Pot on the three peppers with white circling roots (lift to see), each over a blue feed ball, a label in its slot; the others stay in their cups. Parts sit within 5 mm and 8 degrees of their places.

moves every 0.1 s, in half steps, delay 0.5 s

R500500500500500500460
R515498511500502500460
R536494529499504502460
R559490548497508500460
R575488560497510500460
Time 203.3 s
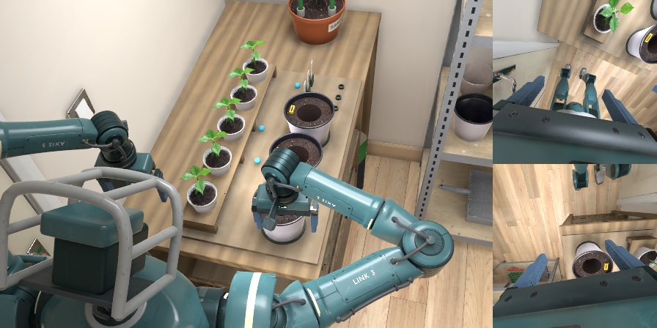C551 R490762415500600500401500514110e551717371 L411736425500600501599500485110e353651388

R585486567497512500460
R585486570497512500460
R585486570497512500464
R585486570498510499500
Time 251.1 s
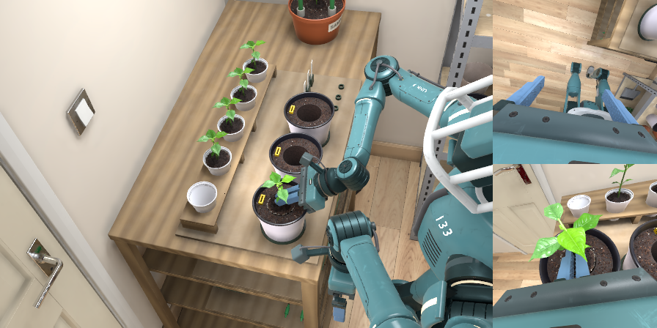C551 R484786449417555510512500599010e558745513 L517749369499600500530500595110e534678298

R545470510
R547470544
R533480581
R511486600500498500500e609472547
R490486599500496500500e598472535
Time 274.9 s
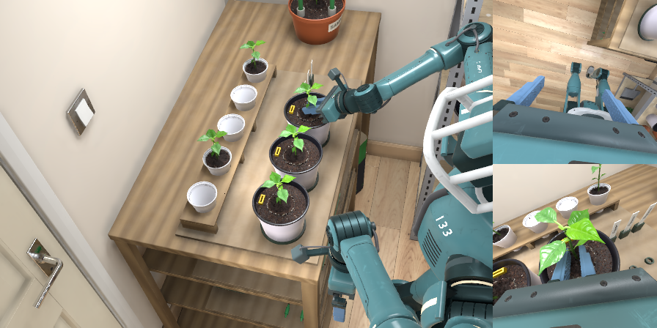C551 R509785530430554546555500584018e617735526 L517749369499600500530500595110e534679298

R520486594503484490504
R507494575507468480500
R495500548511456471500
R488504531514450468500
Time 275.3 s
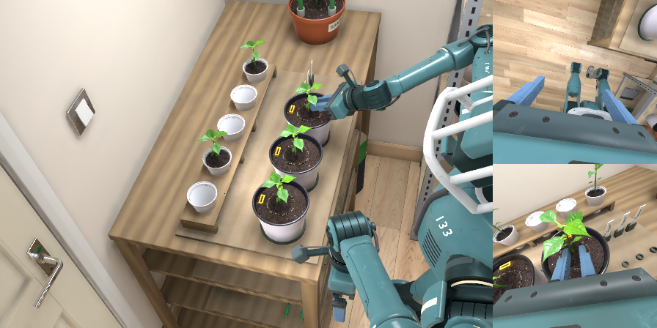C551 R515780530430554546555500584018e626736523 L517749369499600500530500595110e534679298

R486506519512446467500
R485508511512446467500
R484508508512446467500
R484510508514446468500
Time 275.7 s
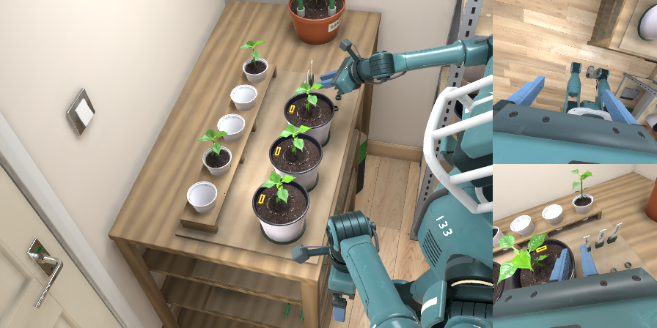C551 R520777548429559539544494589022e633738520 L517749369499600500530500595110e534678298

R487510508514446468500
R489510509512448467500
R489508509512448467500
R487508511514448468500e416478506
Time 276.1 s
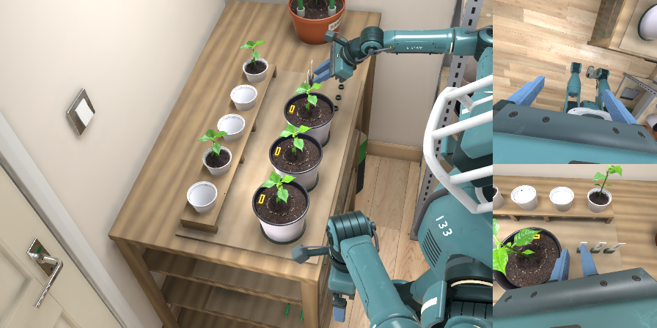C551 R517778554434573519506480598022e626735523 L517749369499600500530500595110e534678298

R489508512514448468500e414476502
R489506512514448468500
R491508513512448467500
R489508515512450467500
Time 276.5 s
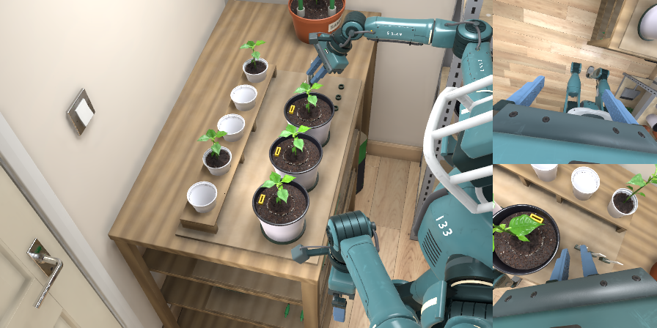C551 R514780556449586503464475590022e612732526 L517749369499600500530500595110e534678298

R489506515512452469500
R491504513512458474500
R495502511510468480500
R498502506505482489500
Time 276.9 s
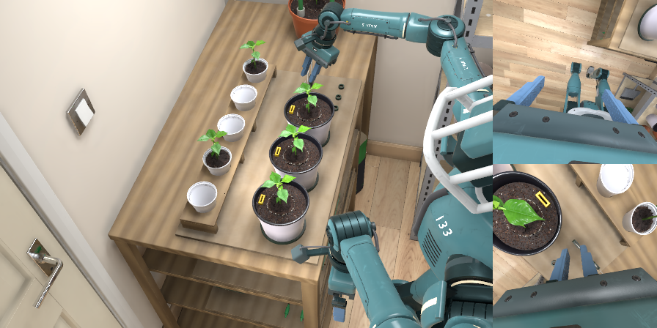C551 R511782558472596496428481567022e595728527 L517749369499600500530500595110e534678298

hold
hold
hold
hold
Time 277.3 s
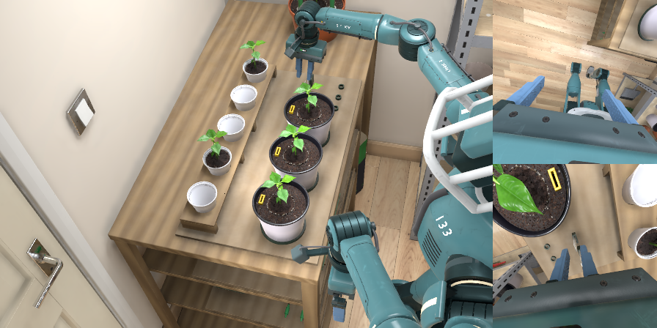C551 R509783561495600498407496537022e577726523 L517749369499600500530500595110e534678298

hold
R501500496 B501498500
R501500491 B502496500
R504500488 B504494500
R505500484 B505493500
R505500479 B506491500
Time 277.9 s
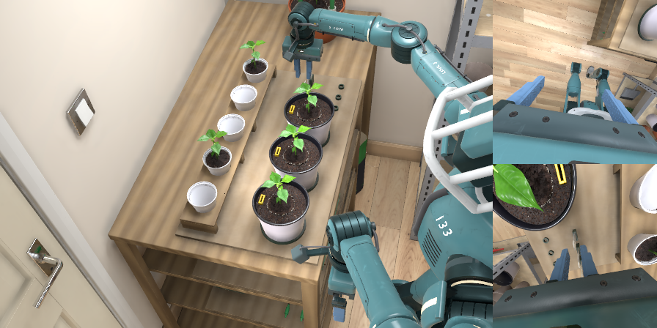C551 R509783561500600500404500529022e573726522 L517749369499600500530500595110e534678298

R506500478 B506490500
R507500473 B507489499
R508500471 B508488499
R508500469 B509487500
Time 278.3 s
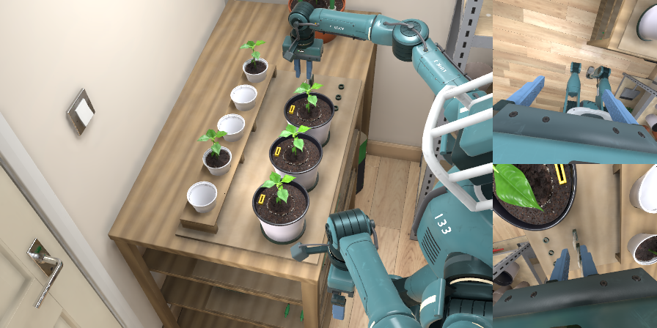C551 R509783561500600501404500529022e575726524 L516749371499600500530500595110e533679299

R508502469 B509486500
R508500469 B508486500
R510500470 B508486499
R510500470 B508487500
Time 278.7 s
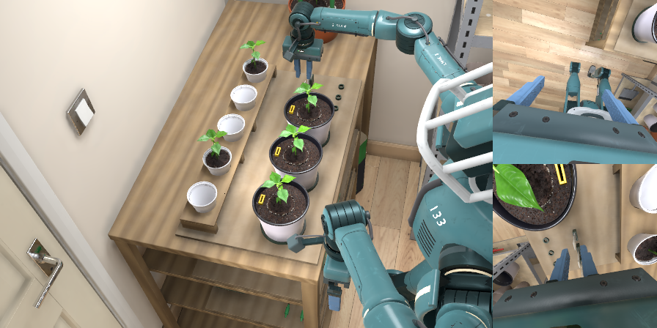C551 R509783561500600501404499529022e578725530 L515749376499600500530500595110e532679304

R508500471 B508488500
R506500475 B508489500
R506498478 B507490499
R505500479 B506491500
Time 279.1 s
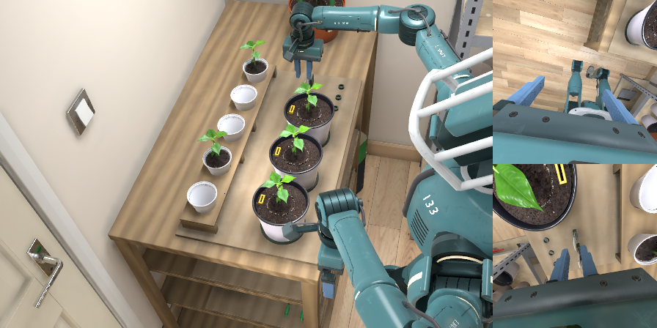C551 R509783561499600501404499529022e582725538 L513749382499600500530500595110e530678311

R505500484 B504493500
R504500488 B503494500
R503500492 B502496500
R501500496
